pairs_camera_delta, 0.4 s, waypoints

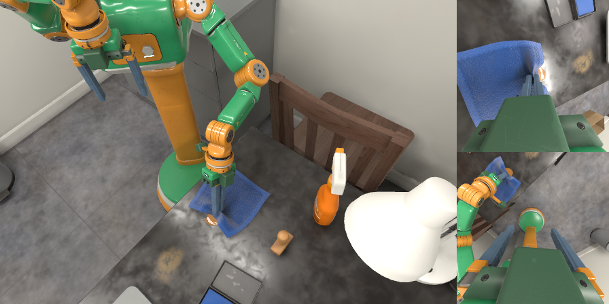R -225 -127 670, 8 55 83, -99 11 3, 80. L -29 151 854, -4 85 52, -73 33 -60, 4. Camera 1576, -8 -55 -83

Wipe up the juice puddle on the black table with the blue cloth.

R: position x=+0 y=+0 z=+0 rotation rx=+0.0 ry=+0.1 rz=+0.0 | L: position x=-32 y=+6 z=+3 rotation rx=+0.6 ry=+0.5 rz=-0.8 grip=-4
